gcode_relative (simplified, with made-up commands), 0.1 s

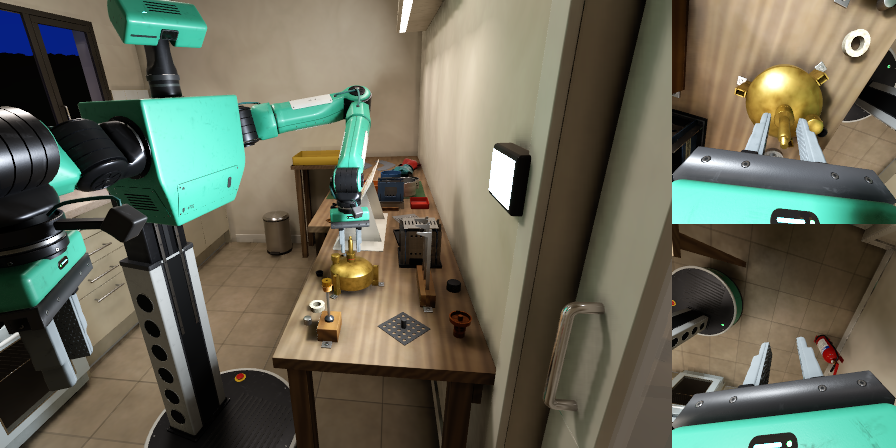R 424 -552 325, 0 -1 -100, 61 -79 0, 34. L 464 178 124, 0 0 -100, -92 -40 0, 35. Base. Camera 789 -705 566, -36 86 -36, 93 37 -5

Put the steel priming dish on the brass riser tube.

T2 G91 G1 X-0.3 Y-0.1 Z14.8
